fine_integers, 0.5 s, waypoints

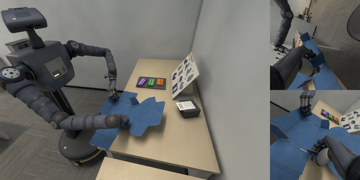R 586 -102 53, -15 0 -99, 1 100 0, 15, tips 16 34 122, 21 63 124, 4 66 124, -12 69 122, -28 71 110. L 432 145 57, 43 -8 -90, 17 99 0, 28, tips 15 -25 124, 21 -68 125, 4 -69 125, -12 -69 122, -28 -71 109. Base. Camera 879 -510 721, -29 73 -62, 94 33 -6
58616,-10192,5252,-167,-29879,-16,1497,1605,3432,12194,2066,6265,12391,432,6594,12439,-1243,6877,12183,-2792,7072,10958,43167,14540,5704,2271,26791,-557,2803,1488,-2536,12448,2113,-6824,12550,419,-6852,12546,-1235,-6890,12165,-2759,-7103,10890,0,0,0

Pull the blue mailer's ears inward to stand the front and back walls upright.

58263,-10182,5482,-166,-29879,-18,2597,1473,2842,12451,2096,6630,12518,430,6605,12521,-1245,6574,12184,-2788,6764,10957,43337,14407,5787,2273,26790,-544,2653,1495,-2744,12433,2112,-6581,12550,420,-6610,12547,-1236,-6636,12166,-2756,-6845,10889,13,0,-5
